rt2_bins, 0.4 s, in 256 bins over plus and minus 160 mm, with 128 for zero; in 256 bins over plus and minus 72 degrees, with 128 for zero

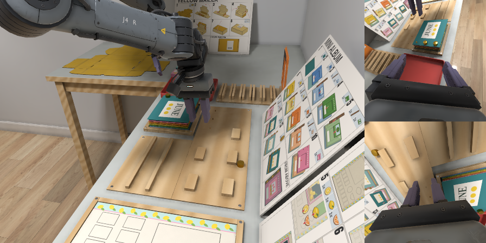R 263 -279 72, 13 -3 -99, -68 73 -11, 31. L 324 57 107, -14 -82 -55, -82 41 -40, 94. Base. Camera -50 -876 463, 34 79 -52, 90 -43 -5

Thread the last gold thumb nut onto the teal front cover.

0 143 64 124 125 136 198 170 128 128 128 128 128 128 0 128 128 128
